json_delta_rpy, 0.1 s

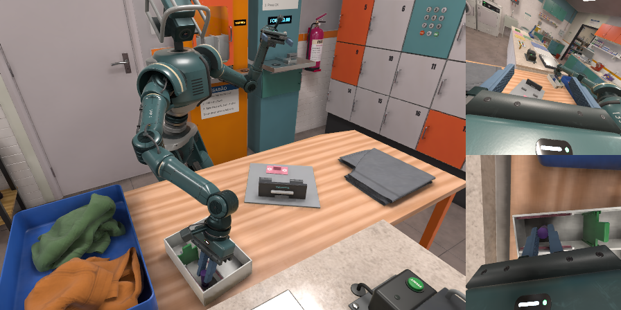R 402 -689 890, -17 -33 -93, -89 45 1, 19. L 412 237 1337, 41 -91 -7, -89 -41 21, 110. Base. Camera 634 -1120 1536, -28 82 -50, 95 31 -2

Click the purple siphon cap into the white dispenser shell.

{"right": {"position": {"x": -0.4, "y": 0.3, "z": -4.8}, "grip": 0.00}}
